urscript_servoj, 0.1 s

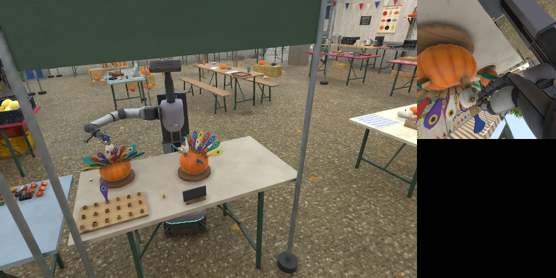R joints 100 124 79 88 -26 -90 154, 290 -463 227, 92 38 -6, -35 79 -51, 4, tips 12 28 104, 19 41 104, 5 49 105, -9 36 47. Torso joints 769. Base. Camera 1842 119 936, -90 7 -43, 10 99 -5
servoj([1.7478, 2.1689, 1.3855, 1.5438, -0.4578, -1.5722, 2.6913])
rq_move(241)
set_thumb([0.012, 0.028, 0.104])
set_index([0.019, 0.041, 0.104])
set_middle([0.005, 0.049, 0.105])
set_ring([-0.009, 0.036, 0.047])
set_torso([0.769])
set_base([0.000, 0.000, 0.0000])

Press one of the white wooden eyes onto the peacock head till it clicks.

servoj([1.7482, 2.1592, 1.3821, 1.5471, -0.4585, -1.5593, 2.6948])
rq_move(255)
set_thumb([0.010, 0.036, 0.102])
set_middle([0.005, 0.041, 0.102])
set_base([0.000, 0.000, -0.0002])
